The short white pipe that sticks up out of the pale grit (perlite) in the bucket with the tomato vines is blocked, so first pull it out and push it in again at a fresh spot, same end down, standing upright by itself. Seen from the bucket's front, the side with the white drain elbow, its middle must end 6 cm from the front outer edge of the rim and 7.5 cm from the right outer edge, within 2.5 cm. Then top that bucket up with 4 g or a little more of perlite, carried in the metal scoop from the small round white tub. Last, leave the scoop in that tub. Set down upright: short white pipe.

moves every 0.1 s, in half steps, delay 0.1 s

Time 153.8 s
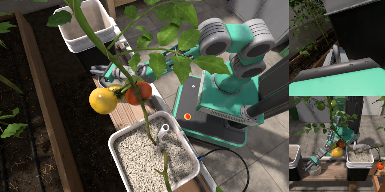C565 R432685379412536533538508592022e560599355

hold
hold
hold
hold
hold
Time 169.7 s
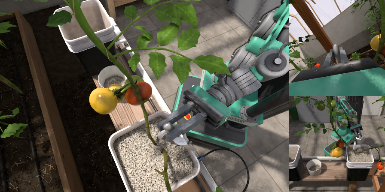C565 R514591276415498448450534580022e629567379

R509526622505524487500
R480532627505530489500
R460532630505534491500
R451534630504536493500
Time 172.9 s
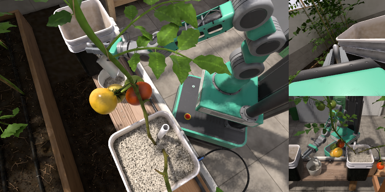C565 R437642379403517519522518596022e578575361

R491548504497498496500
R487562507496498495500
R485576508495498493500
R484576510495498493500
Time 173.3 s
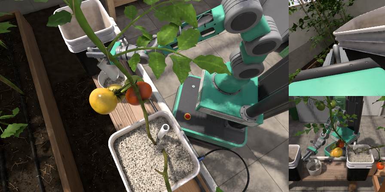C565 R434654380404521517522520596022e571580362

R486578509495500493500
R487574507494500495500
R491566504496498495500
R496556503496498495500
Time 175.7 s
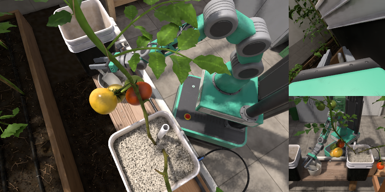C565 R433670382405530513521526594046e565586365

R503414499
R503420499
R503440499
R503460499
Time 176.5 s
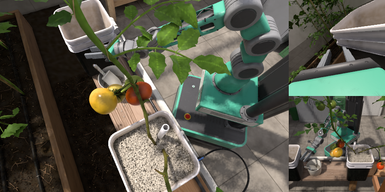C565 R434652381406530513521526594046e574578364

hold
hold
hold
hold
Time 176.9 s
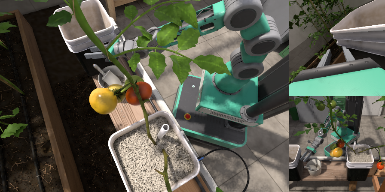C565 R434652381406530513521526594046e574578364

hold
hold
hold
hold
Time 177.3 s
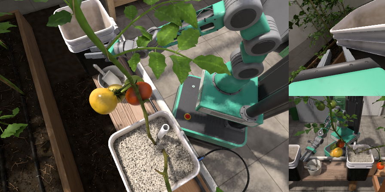C565 R434652381406530513521526594046e574578364

hold
hold
hold
hold
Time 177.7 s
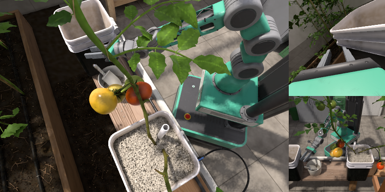C565 R434652381406530513521526594046e574578364

done
